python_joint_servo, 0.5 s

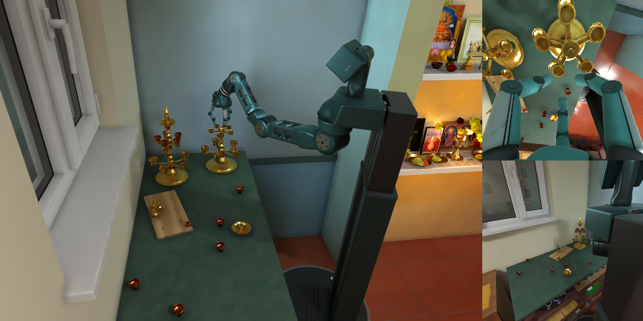R joints 36 71 65 24 -101 154, 588 -318 292, 0 0 -100, -100 -3 0, 45, tips 0 -31 153, 27 16 153, -26 15 152. Torso joints 561. Base. Camera 184 1200 1019, 17 -84 -51, -98 -21 3
arm.servo_j([0.632, 1.243, 1.133, 0.417, -1.770, 2.688])
arm.gripper.move(0.045)
arm.move_thumb(0.000, -0.031, 0.153)
arm.move_index(0.027, 0.016, 0.153)
arm.move_middle(-0.026, 0.015, 0.152)
torso.move(0.561)
base.move(0.000, 0.000, 0.000)

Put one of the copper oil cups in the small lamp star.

arm.servo_j([0.556, 0.900, 1.669, 0.454, -1.954, 2.772])
arm.move_index(0.027, 0.015, 0.153)
arm.move_middle(-0.026, 0.015, 0.153)
